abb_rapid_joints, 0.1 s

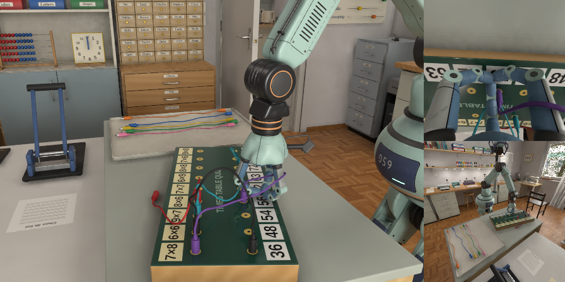R joints -10 39 103 -2 32 -37, 486 84 45, 1 0 -100, 66 75 0, 5, tips 0 -10 132, 11 1 133, -11 -1 132. Torso joints 302. Base. Camera 759 701 436, -24 -90 -37, -97 26 0
MoveAbsJ [-9.6,39.1,102.9,-2.4,31.9,-37.2], vmax, fine, tool0;
g_MoveTo 5.0;
Set_thumb [0.0,-10.2,132.3];
Set_index [10.6,0.8,132.5];
Set_middle [-10.7,-0.5,131.8];
Set_torso [301.9];
Set_base [0.0,0.0,0.0];

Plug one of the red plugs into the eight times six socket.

MoveAbsJ [-10.3,38.1,104.9,-2.7,30.8,-37.6], vmax, fine, tool0;
g_MoveTo 0.0;
Set_thumb [0.0,-9.9,132.2];
Set_index [9.9,2.2,132.4];
Set_middle [2.1,-1.9,124.4];
